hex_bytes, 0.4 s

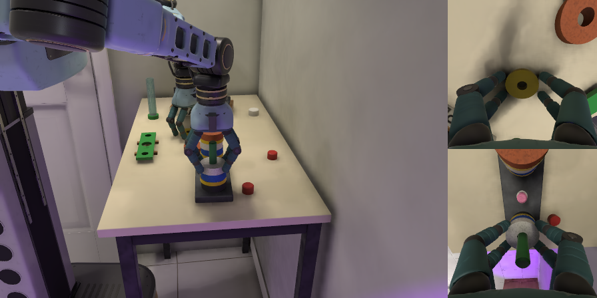R -23 347 645, 0 100 0, 100 0 5, 36, tips 19 -25 131, 19 27 131, -19 26 131, -19 -26 131. L -106 409 967, 0 100 0, -67 0 -74, 52, tips 18 34 131, 19 -34 131, -19 -35 131, -19 34 131. Base. Camera 424, 0 44 90, 100 0 0

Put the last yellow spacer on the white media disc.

80080080080080080075A80173F8018008A28038008AE80380074D803800800800800800800BE18007D58008008258018008228018007DC801800800800
